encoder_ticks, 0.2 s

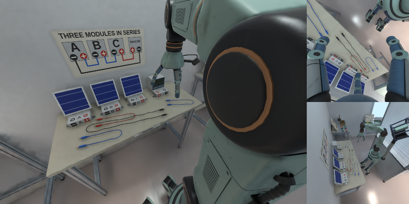R joints 41 -9 89 7 92 -130, 280 -203 1201, 0 0 -100, 0 100 0, 142, tips 0 -82 147, 71 41 147, -71 41 147. Torso joints 183. Base. Camera 38 149 1443, 54 -55 -63, -71 -70 0
2514,1941,3059,2128,3099,567,142,0,-82,147,71,41,147,-71,41,147,183,0,0,2048

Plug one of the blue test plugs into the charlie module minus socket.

2510,1939,3061,2127,3099,570,142,0,-82,147,71,41,147,-71,41,147,183,-5,-21,2049
